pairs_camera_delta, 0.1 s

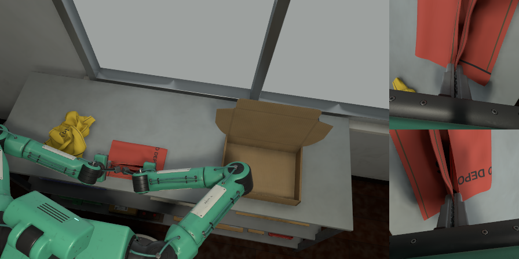R -184 185 1489, 9 -9 99, 14 -98 -10, 2. L -390 153 1504, 9 -9 99, -14 98 10, 2. Base. Camera 1457, 0 -45 -89

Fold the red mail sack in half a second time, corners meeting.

R: position x=+2 y=+17 z=+7 rotation rx=+1.7 ry=+0.2 rz=+0.0 grip=-2 | L: position x=+0 y=+17 z=+7 rotation rx=+1.5 ry=+0.0 rz=-0.4 grip=-2 | base forward=+0 left=+0 turn_left=+0.0
